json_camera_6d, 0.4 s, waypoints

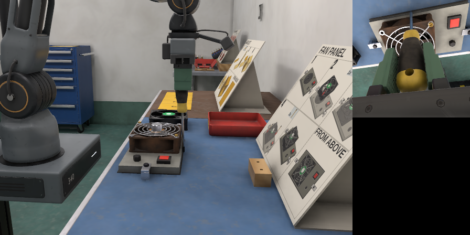R 17 -80 764, -1 97 25, -7 25 -97, 32. Base. Camera 288, 1 -97 -25
{"arm": {"position": [0.017, -0.080, 0.764], "rotation": [0.997, 0.024, -0.067, -0.071, 0.250, -0.966], "gripper": 0.032}, "base": [0.000, 0.000, 0.000]}

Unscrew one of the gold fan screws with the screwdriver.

{"arm": {"position": [0.017, -0.090, 0.760], "rotation": [0.997, 0.013, -0.070, -0.071, 0.246, -0.967], "gripper": 0.022}, "base": [0.001, 0.000, 0.000]}
